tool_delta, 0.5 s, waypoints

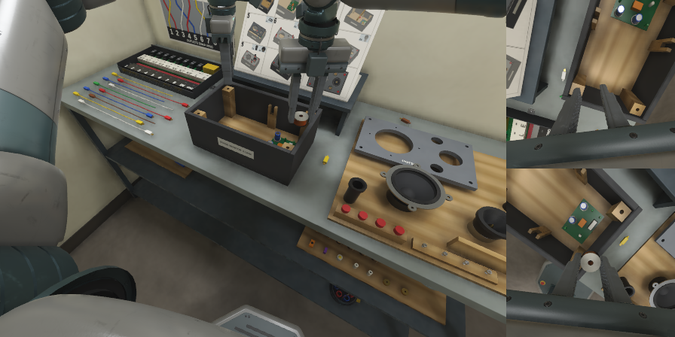R 116 336 446, 0 100 -1, 100 0 3, 35. L -74 343 650, 0 100 0, -4 0 -100, 35. Base. Camera 1322, 0 77 64, 100 0 0

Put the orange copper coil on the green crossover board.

R518464521501501503465 L501500500 B500500500
